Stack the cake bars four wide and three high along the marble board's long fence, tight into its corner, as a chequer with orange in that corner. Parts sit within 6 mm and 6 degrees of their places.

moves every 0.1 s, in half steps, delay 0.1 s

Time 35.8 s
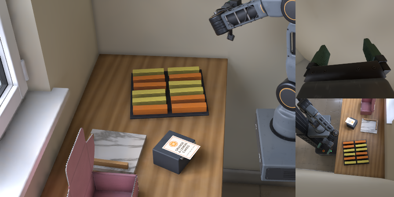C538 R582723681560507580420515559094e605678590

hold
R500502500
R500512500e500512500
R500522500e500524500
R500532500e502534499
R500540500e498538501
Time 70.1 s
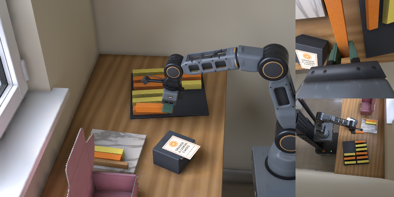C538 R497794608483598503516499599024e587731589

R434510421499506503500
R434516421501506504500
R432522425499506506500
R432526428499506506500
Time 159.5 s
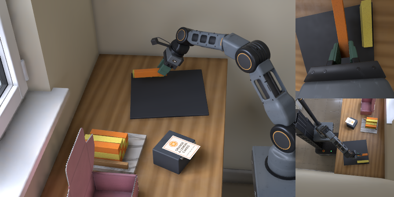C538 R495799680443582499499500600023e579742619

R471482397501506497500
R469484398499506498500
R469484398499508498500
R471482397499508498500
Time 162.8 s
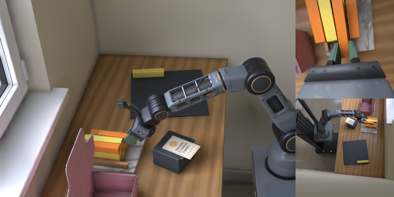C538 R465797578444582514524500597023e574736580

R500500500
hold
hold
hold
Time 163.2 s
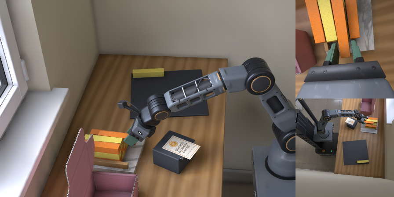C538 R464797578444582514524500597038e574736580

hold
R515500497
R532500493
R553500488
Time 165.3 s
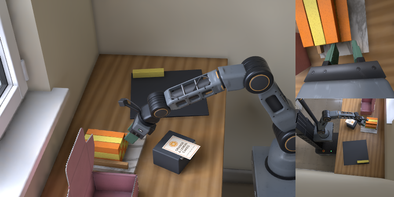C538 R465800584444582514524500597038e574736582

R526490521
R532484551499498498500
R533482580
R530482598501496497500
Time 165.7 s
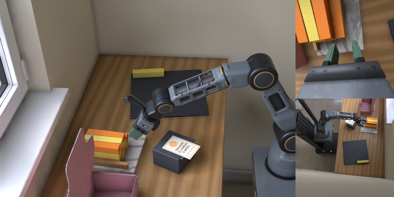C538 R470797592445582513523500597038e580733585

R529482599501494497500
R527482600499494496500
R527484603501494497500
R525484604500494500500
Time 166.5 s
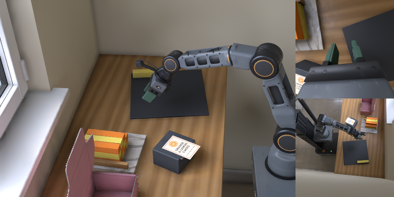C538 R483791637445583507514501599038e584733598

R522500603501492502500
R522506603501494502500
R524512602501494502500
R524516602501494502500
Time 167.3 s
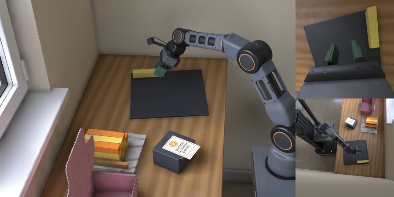C538 R493796683443582501503500600038e578745622

R518526594499496503500
R513524576501498502500
R504522553
R500512524
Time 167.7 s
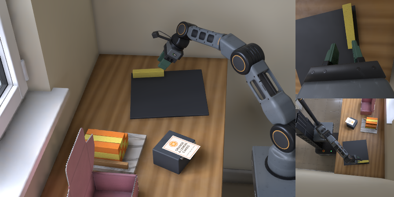C538 R497802702441581500500500600038e575756634

hold
R500500500
R500500500
R498502501
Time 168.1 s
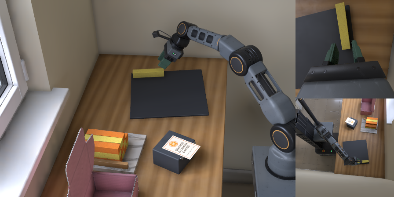C538 R497803704441581500501500600038e575757634

R494512499
R487528499500498500500
R484538499
R486542500500500500497
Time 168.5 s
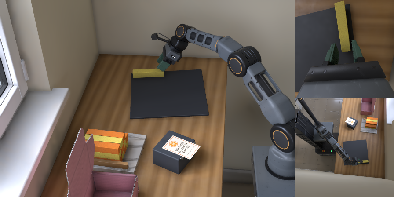C538 R495808704441581500500500600038e573759635

R491536501500500500496
R496524501
R499510498
hold
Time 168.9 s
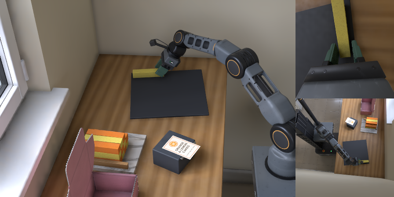C538 R493814704441581500500500600034e572761636

R500500500500500500497
hold
R500500500500500500497
hold
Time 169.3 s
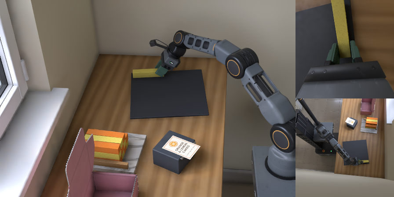C538 R493814704441581500500500600028e572761636

R500500500500500500497
hold
hold
R500500500500500500497
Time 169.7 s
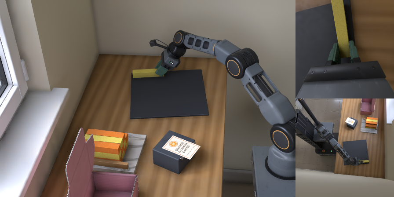C538 R493814704441581500500500600026e572761636

hold
hold
R502492499
R504480499
R510464500
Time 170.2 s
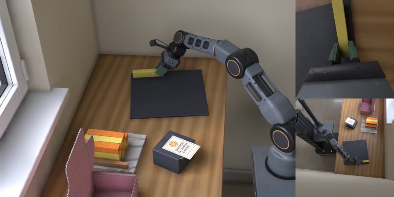C538 R494812704441581500500500600024e573760636

R513452501
R514454500
R514466500
R508480502
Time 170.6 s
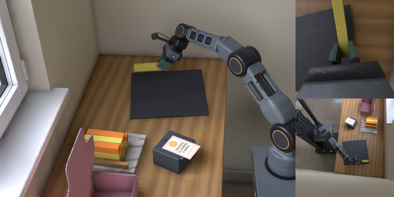C538 R496803704441581500500500600024e575757634

hold
hold
hold
R497492471
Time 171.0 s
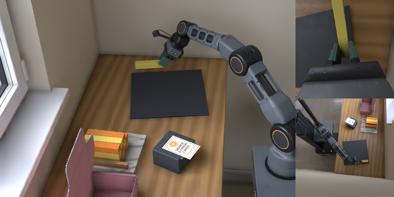C538 R497802704441581500500500600024e575757634

R491482441500502500500
R486476415500504500500
R482482403499504498500
R480482393501506497500
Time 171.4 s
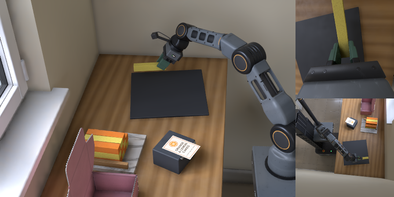C538 R495799690441581501502500600024e578745622

R479482391501506497500
R477484392501506497500
R476486393499506498500
R476484393499508498500
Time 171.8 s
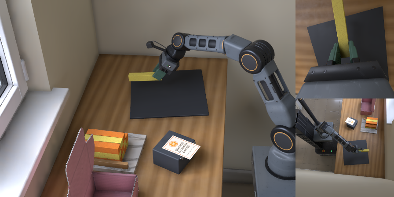C538 R489795666443582504507499600024e581737608

R477484395499508498500
R479486398499506498500
R481488404500506500500
R478488401498508501500
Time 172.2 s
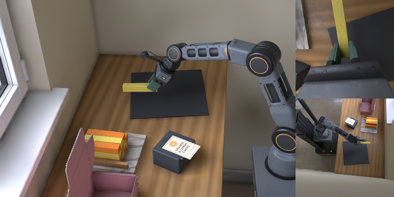C538 R484792643444583507513500599024e585732598

R478488397498508501500
R477488392500508500500
R477488392501506502500
R475488393499506503500
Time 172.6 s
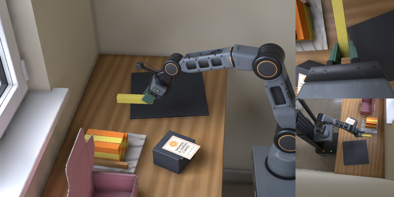C538 R479789620444582511519500598024e587731590

R477488395499506503500
R477490395499506503500
R476492398499506503500
R476498419499504503500
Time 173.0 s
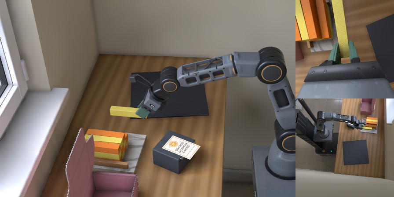C538 R474787597443581514523500597024e585731584

R480502443
R488502472
hold
R500500500
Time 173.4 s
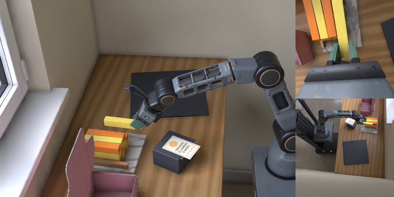C538 R470787586443581515525500597024e582732582

hold
R500502500
R496510501
R490522500500498500500
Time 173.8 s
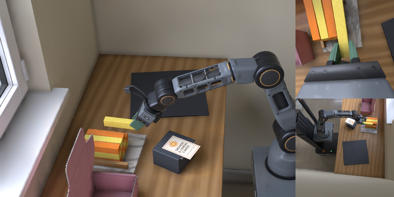C538 R470788586443581514524500597024e582732582

R487532499
R486534497
R489530495
R492522496
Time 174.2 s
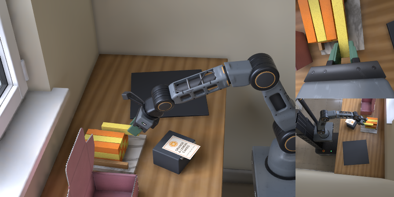C538 R467795585443581514524500597024e578734582

R498514497
R498508497500500500514
hold
R500500500
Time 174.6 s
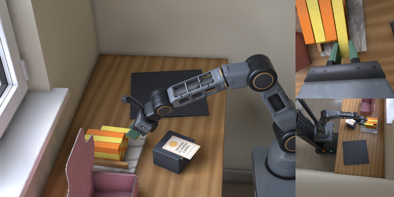C538 R466797585443581514524500597024e577735582

hold
hold
hold
hold
hold
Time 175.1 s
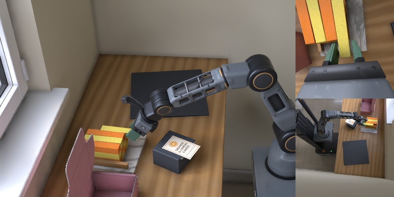C538 R466797585443581514524500597038e577735582

R515500497
R532502493
R551502489
R562504492
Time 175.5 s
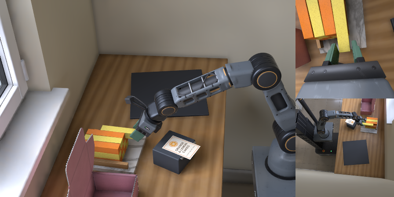C538 R473798583442581514524500597038e583732582

R549508508
R524514525
R500512529
R486506522
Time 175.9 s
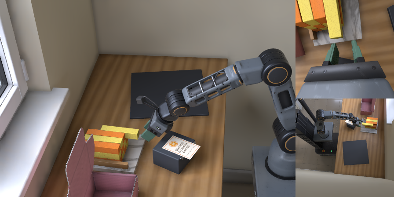C538 R479800587442581514524500597038e588730583

R470502516
R457502512
R456500510
R462500509
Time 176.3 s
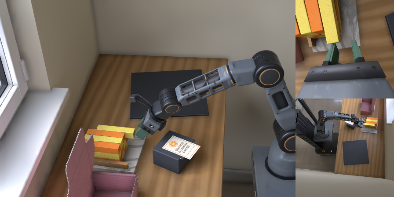C538 R471800590443581514524500597038e580733583

R473498506
R482500505
R491500504
R496500501
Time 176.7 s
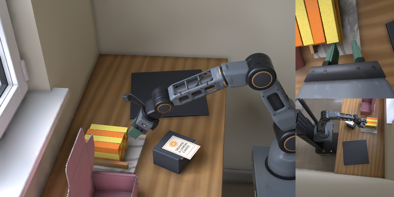C538 R467800591443581514524500597038e577735584

hold
hold
hold
R524490496
R548478492
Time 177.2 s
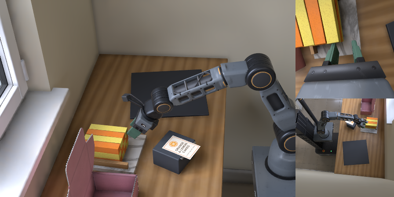C538 R469799591443581514524500597038e578734584

R565460492
R568450493500500500540
R568442493500500500540
R563442493499500498540
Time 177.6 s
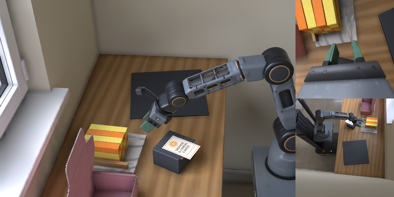C538 R483789589442580514524500597038e595728583

R545452496499500498540
R529466497502500499540
R515482497502500499538
hold
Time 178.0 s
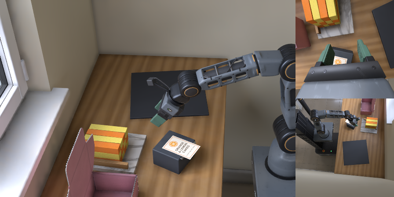C538 R491781588442580514524500597074e603727584

hold
hold
hold
hold
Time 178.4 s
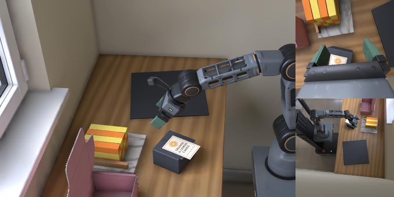C538 R491781588443581514524500597094e603727584

hold
hold
hold
hold
